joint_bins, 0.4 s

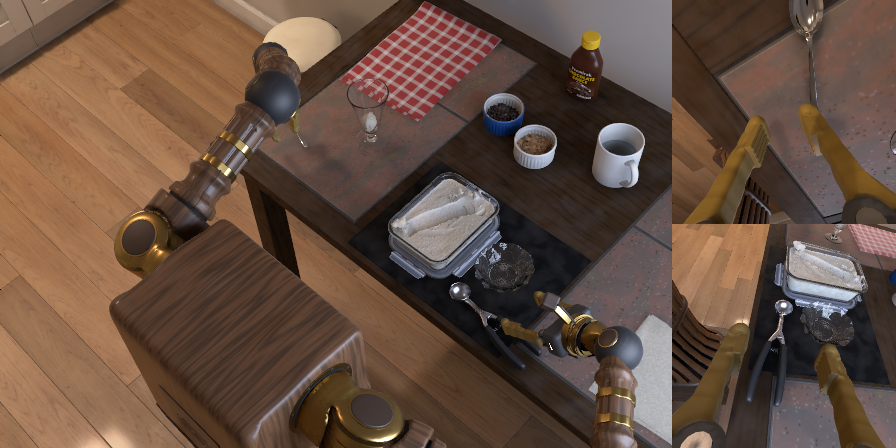R joints 64 71 109 104 134 58 -71, 441 -229 904, 7 84 -54, 100 -9 -1, 66. L joints 110 2 -46 76 54 -56 18, 503 476 815, 0 0 -100, 97 -24 0, 30. Torso joints 323. Camera -266 -642 2277, 37 47 -80, 71 -70 -9

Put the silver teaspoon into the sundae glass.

128 128 128 128 128 128 128 169 105 148 128 68 118 108 144 77 128
